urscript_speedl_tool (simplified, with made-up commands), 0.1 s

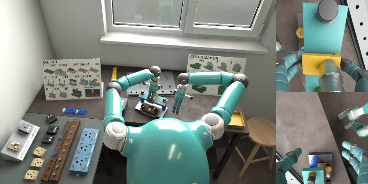R 273 1083 990, 0 100 -1, -44 0 -90, 90, tips 0 -54 145, 12 53 147, -12 53 147. L 117 1125 1108, 1 100 0, 44 0 90, 65, tips 0 41 145, 12 -41 146, -12 -41 146. Base. Camera 1979, 1 69 72, 100 -1 0

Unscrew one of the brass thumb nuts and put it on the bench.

right: speedl(in_tool([0.000, 0.000, 0.000, 0.00, 0.00, 0.00]), a=5)
right: rq_move(72)
right: set_thumb([0.000, 0.000, 0.000])
right: set_index([0.000, 0.000, 0.000])
right: set_middle([0.000, 0.000, 0.000])
left: speedl(in_tool([0.003, 0.001, -0.116, 0.02, 0.00, 0.04]), a=5)
left: rq_move(154)
left: set_thumb([0.000, 0.000, 0.000])
left: set_index([0.000, 0.000, 0.000])
left: set_middle([0.000, 0.000, 0.000])
set_base([0.000, 0.000, 0.00])
